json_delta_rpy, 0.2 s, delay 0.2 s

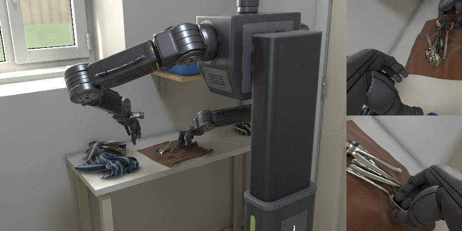R 488 -50 818, 23 0 -97, 97 4 23, 12, tips 13 26 104, 20 52 105, 5 50 105, -8 34 56, -18 33 50. L 470 192 912, 0 -12 -99, -77 64 -7, 50, tips 12 -8 104, 18 -70 105, 3 -71 105, -10 -72 102, -23 -73 92. Base. Camera -798 792 1420, 82 -50 -29, -53 -85 -3

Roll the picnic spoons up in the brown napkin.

{"right": {"grip": 0.00, "thumb": {"thumb_x": 0.0, "thumb_y": 2.2, "thumb_z": 0.1}, "index": {"index_x": 0.0, "index_y": -3.0, "index_z": 0.1}, "middle": {"middle_x": 0.0, "middle_y": -2.6, "middle_z": 0.1}}}
